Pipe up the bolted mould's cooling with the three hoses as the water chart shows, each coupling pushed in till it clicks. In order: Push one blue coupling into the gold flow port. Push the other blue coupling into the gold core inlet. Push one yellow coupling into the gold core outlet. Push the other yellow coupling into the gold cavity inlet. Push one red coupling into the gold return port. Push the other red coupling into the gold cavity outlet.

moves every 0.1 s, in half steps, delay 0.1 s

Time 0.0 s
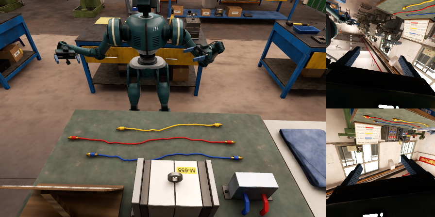C542 R357646513550507414583525550110e372678610 L540631508408507461539501408110e585677584

hold
B502501500
B507505499
B514510498
B521516497
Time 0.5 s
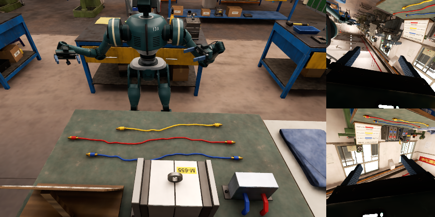C542 R357646512550507414583524550110e373678609 L541630506408507461539501408110e586677583

B527520496
B534525496
B539528495
B544531494
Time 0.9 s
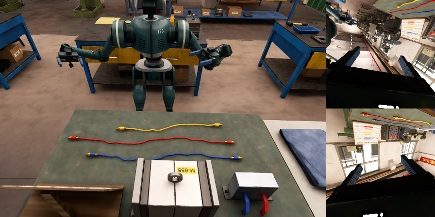C542 R366646501549507413583525549110e382678599 L550631494408507462538501408110e594677572

B548534493
B550537494
B552538494
B553538493
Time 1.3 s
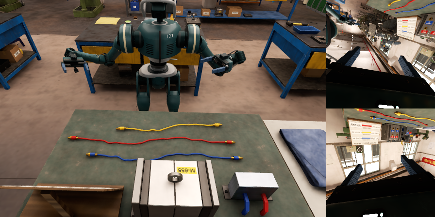C542 R380646484548507412584525548110e397678582 L563631473407507464537501407110e609677551

B554538492
B552538493
B550537494
B547534494
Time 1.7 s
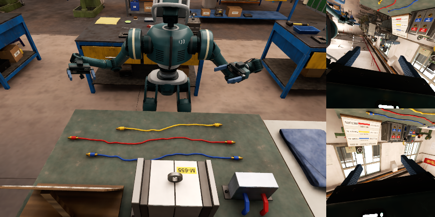C542 R395646464546507411585525546110e414678563 L578631450406507466535501406110e625677527

B543531494
B538528494
B533524495
B527520497
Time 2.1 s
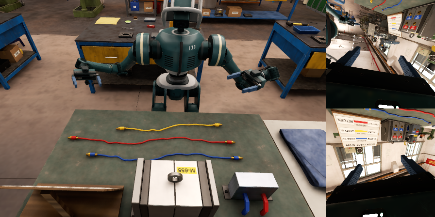C542 R407646449544507411586525545110e428678546 L589631431406507467533501406110e638677507

B521515498
B515510498
B507505499
hold
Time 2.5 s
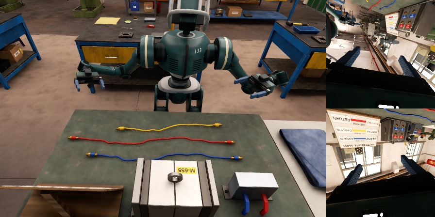C542 R412646442544507410586525544110e434678538 L594631423406507468532501405110e645677497

hold
hold
hold
hold
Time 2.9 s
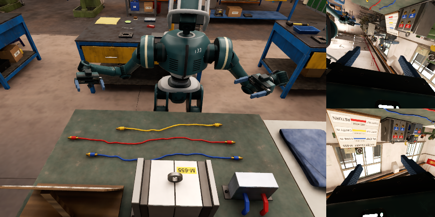C542 R412646442544507410586525544110e435678537 L594631423406507468532501405110e645677496

hold
R519508479500492497460 L483508490502506499460
R539518455501486494460 L463516479504512499460
R556526431503478493460 L444524469506518498460
R565530422501474492460 L431528465508522497460
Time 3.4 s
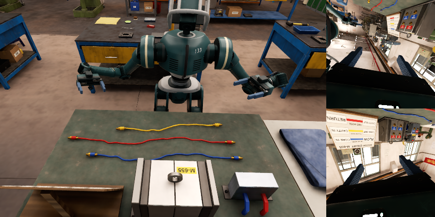C542 R416647438548506413585523548097e434678535 L591632421404508472528502404095e646676494

R573532419501472492460 L424530465510524493460
R578530420501472492466 L419532469509526489468
R585524426502472496500 L418534475508524487500e476492421
R588522430504470502500 L417536480507524485500
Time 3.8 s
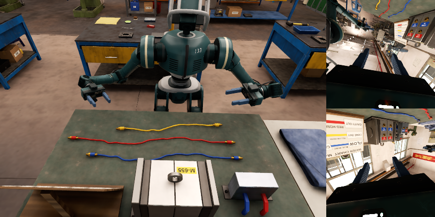C542 R430654421565504424575517564061e428679524 L575638414402514489512507401059e645673480

R593518434503470505500 L421538485505524482500
R594516436505470507500 L425540487504522478500
R599516442504470509500 L430542491503520476500
R598516448504470512500 L437542493502520474500
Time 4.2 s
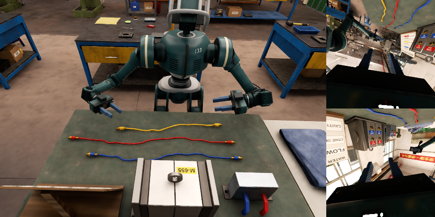C542 R450657407580507440558517579045e423678509 L559646411404526507495511401045e638672464

R603516454504468517500 L443544496500518473500
R603518459505468521500 L450544496499516471500
R598522465507470524500 L459546497499514471500
R591524470506472525500 L464546498498514470500
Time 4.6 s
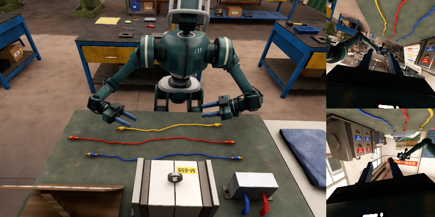C542 R471661398590518460537519591045e420675491 L546655410412543520484514402045e631669453

R579526476504474529500 L473548497496512471500
R569530480503476532500 L479546495496512471500
R556532485504478534500 L488546494495510469500
R547534487504480534500 L493544490494508467500
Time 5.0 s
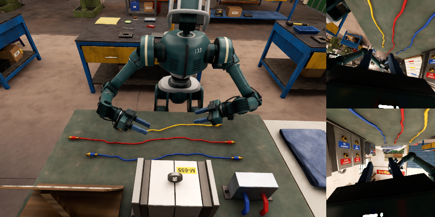C542 R488667393590537478514522597045e423671474 L540665409426561527478516404045e625665445

R534536489503482535500 L499544488494508470500
R522538489501486536500 L508542487494508470500
R509538489501488539500 L514540485492506469500
R499538488501488539500 L517538483492504469500
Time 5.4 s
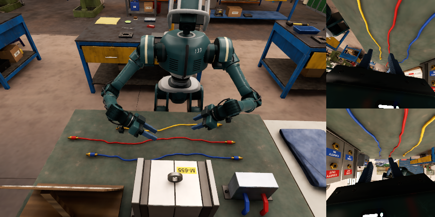C542 R495674390580559491496521598045e427667462 L540675407443577529475518405045e621661440

R487536489502490538500 L525536480492502469500
R478536489501492539500 L530534476491502470500
R465534485499496540500 L533530474491502470500e502466482
R455532485499498540500 L538526473491502467500e508454480
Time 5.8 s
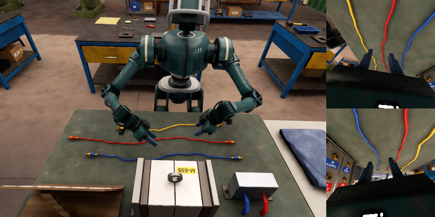C542 R493682388562579496483518597045e429662454 L545682403463589525477517404045e619657436

R445528485501498539500 L545520470490500468500e509452481
R438524485501498539500 L550518470488500469500e508460487
R431518485499500540500 L553516467489498471500e509458489
R422514484499504540500 L555512466491498470500e504460488
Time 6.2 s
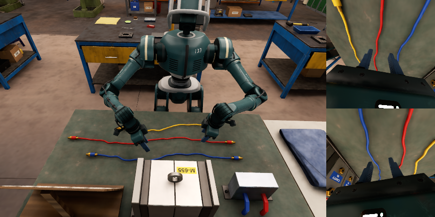C542 R483688384537593497477512597045e429657450 L554687397484597519480516403045e621648433

R411508485499506540500 L558508464490498468500e504466492
R405504487499506540500 L561506464488498469500e504466492
R400500487498506538500 L565504464488496469500e508462494
R396498488498506538500 L568502464488496469500e507468495
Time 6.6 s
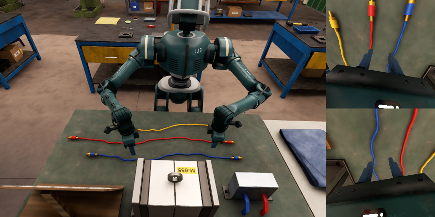C542 R465691381509599495477507597045e427652449 L566689390506599512484512402045e622640431

R389496492499508540500 L571500462486494470500
R383494497499512540500 L573498461486494470500
R381492501498514538500 L574498462488494472500
R380492504498512536500 L569496466489494474500
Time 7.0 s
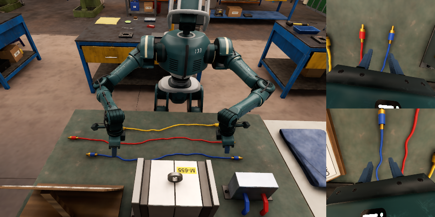C542 R442690379481598494482502598045e423648450 L581689382527596503490506401045e623635430

R395492503499510533500 L556496472491496477500
R418492502498508526500 L538498481493498483500
R447494501499506516500 L521498488496498491500
R471498501499504508500 L513500494
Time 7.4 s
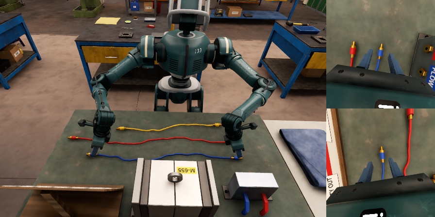C542 R421689380459591495489500599045e420645453 L593688376542591498494501400045e623633430

R490500500501502504500 L506500498499500498500
hold
L498500501
hold
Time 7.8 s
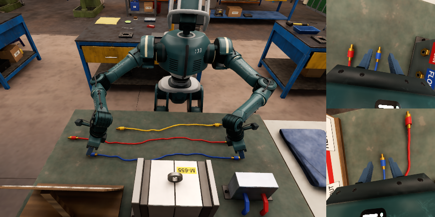C542 R417688379455589496491500600045e419645453 L595688375544590497494500400045e624633430

hold
hold
R500522503500508500489 L494524502500496500489
R499546506500514500500e506510498 L490546503500494500500
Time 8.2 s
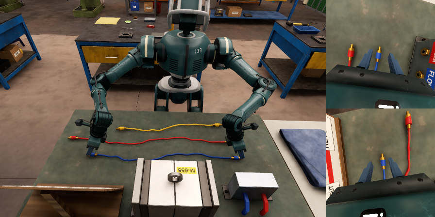C542 R417689379455589496492500600045e419645453 L595689376544590497495500400045e624633430

R499562506500514500500 L492562503500494500500
R500558503499508498500 L496558501
R500542503 L498540501
R500522500 L500520500
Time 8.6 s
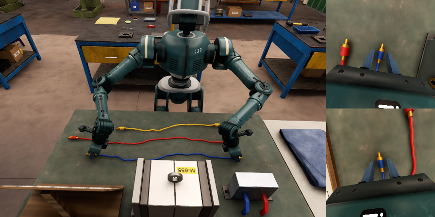C542 R417700381456590500500500600034e421648453 L593700376544590499498500400034e621638430

L500506500500500500500
hold
R500504500500500500500
R500504500500500500466 L499500498500500500466
hold
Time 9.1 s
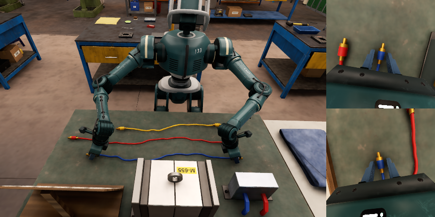C542 R417702381456590500500500600034e421649453 L593702376544590499498500400034e621639430

hold
hold
hold
hold
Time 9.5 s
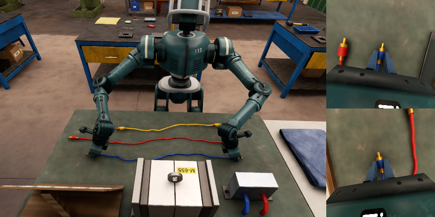C542 R417702381456590500500500600018e422649453 L593702376544590499498500400018e620639430

hold
hold
R503476498 L497474500
R510452497 L496450501500502500500
R528444498500490500500 L493446500500512500500
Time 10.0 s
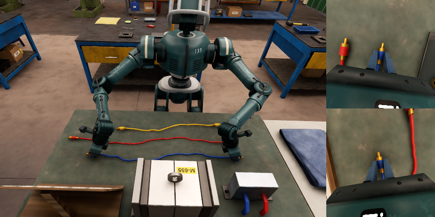C542 R417699380456590500500500600018e421649453 L593699376544590499498500400018e621638430

R548460498500480500500 L493464500500524500500
R567480494500470500500 L492480496500532500500
R580494492500464500500 L492490496500536500500
R592500491501462502500e514504488 L493494497500538500500
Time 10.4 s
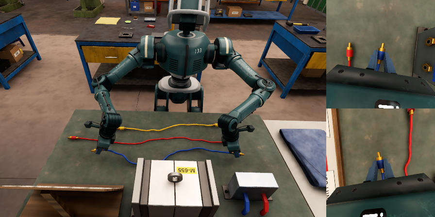C542 R428692380456590492484500599018e421647452 L591692376543590491480500402018e623634430

R597500492500462500500e517502483 L495494496500538500500
R596498493500462500500 L494496495500538500500
R595498492500460500500 L493496497500536500500
R595498492500462500500 L492496499500538500500
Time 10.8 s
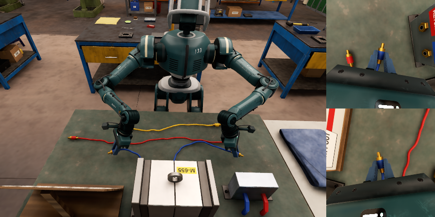C542 R448691378460589481457500590018e424648449 L590691375539590480454500411018e627632432

R596498493500462500500 L490494497500538500500
R596498493500462500500 L490494497500538500500
R596498493500460500500e532500475 L490496497500536500500
R597498492500460500500 L490496497500538500500
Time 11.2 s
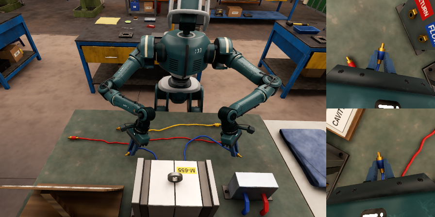C542 R468691377466589470434500575018e431650445 L588690374532590470432500427018e631631434

R597498492500462500500 L489496498500538500500
R597500495500462500500 L490496497498538501500
R597498495500460500500 L488498496498538501500
R599498494500460500500 L489498495500538500500
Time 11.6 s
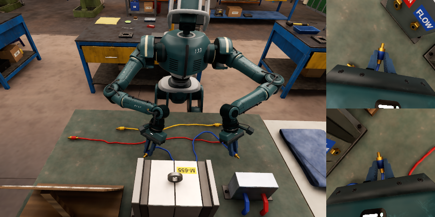C542 R488691376476589462416500554018e438650440 L586689374523590462414500448018e634630436

R599498494500462500500e546494475 L489498495500538500500
R598500497500462500500 L492496496500538500500
R595498496500460500500 L490496497500538500500
R593498496500460500500 L489498495500538500500
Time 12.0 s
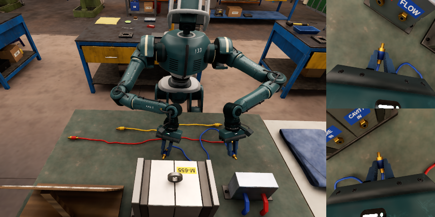C542 R508691375487589457404500528018e448650435 L584689373512590458403500474018e638629438

R585500492499464498500 L490500493500536500500
R570504475499472498500 L487500478500530500500
R554508455500480500500 L485502462498524501500
R530510442 L487506448
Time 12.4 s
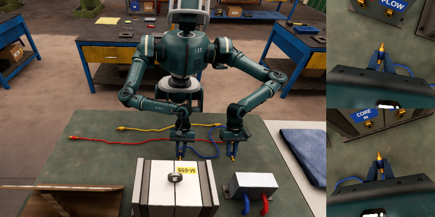C542 R525691372498589454400500505018e458650431 L581688369501590456400500498018e639629440

R510512441500496500500e532488490 L495512447501504502500
R499508457e517488493 L498508460
R495504476 L499504478
hold
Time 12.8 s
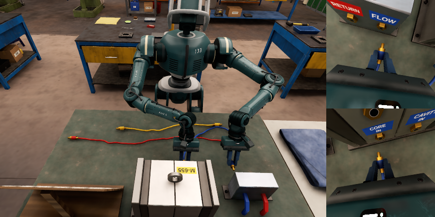C542 R528693362499589455400500502018e466648429 L580690360499590457400500502018e634630436

hold
hold
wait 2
R491492494 L509492491
R484484487 L514486482497502500500
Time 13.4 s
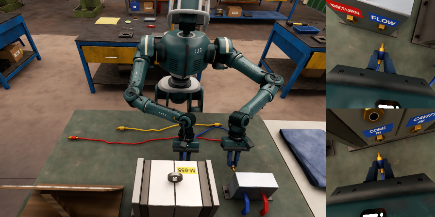C542 R527693361499589454400500502018e466647429 L580690360499590457400500501018e634630436

R483482480502500499500 L514486475
R491488480 L510492476
R495496482 L505498479
R497502485 L501502484
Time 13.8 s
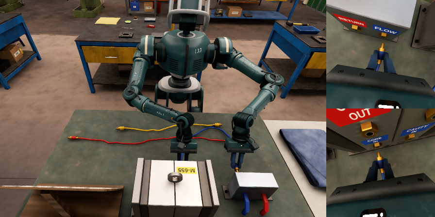C542 R524690358499589455400500502018e465646428 L583688355499590456400500502018e633629435

R497504490 L501506487
R499504491 L500506490
R499504491 L501504492
R499502491 L500502493
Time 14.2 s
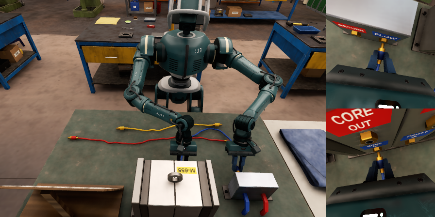C542 R524691355499589455400500502018e467645428 L583689352499590456400500502018e632630434

R499500491 L501500492
R499498491 L499500491
R497500490 L499498491
R498498487 L499498488
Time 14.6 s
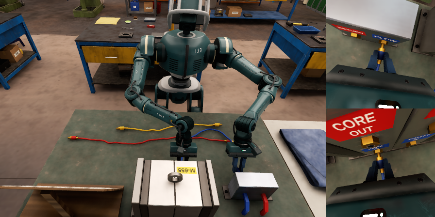C542 R524691354500589455400501501018e468645428 L583689351499590456400500502018e630630433

R497498490498500501500
hold
hold
hold
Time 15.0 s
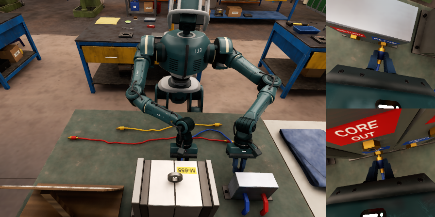C542 R524691353499590456400500501018e469645428 L583689350499590456400500502018e630630433

R499498491 L500498493
R498498487 L499498488
R497498485 L500496486
R497498482 L498496484
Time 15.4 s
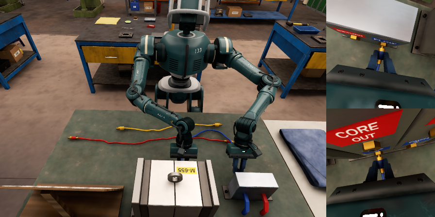C542 R524691352499590456400500501018e469645428 L583689350499590457400500502018e629630433

R498498480 L498496480
R497498478 L498496477
R497496475 L499496474
R498496472 L499496474
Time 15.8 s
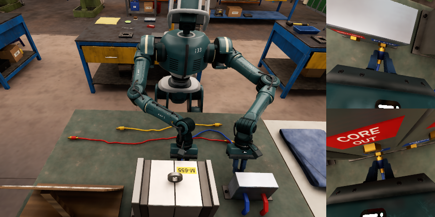C542 R524691352499590457400500501018e471644427 L583689349500591458400500502018e628630432

L498494480496500501500
hold
R498496487 L498496487
R498498494 L498496494
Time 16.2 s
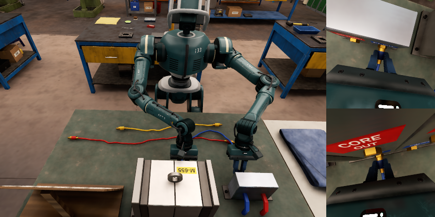C542 R524691351499590457400500501018e472644427 L583689348500591458400501502018e627630431

R499498498 L499498498
R498498501 L500498503
R498498501
hold
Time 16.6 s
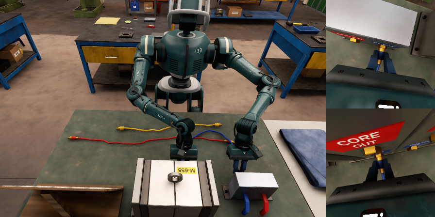C542 R524691351499590456400500501018e470644427 L583689348499590457400500502018e628630432

hold
R498498501500502500527 L498498504500500500527
hold
hold
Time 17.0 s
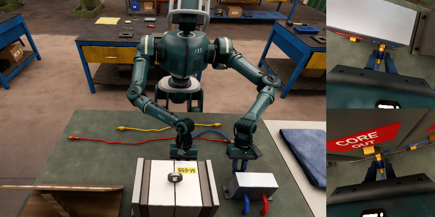C542 R524691351499590455400500502027e470644427 L583689349499590456400500502028e629630432

R501502502 L502500499
hold
hold
R501490504 L500488507
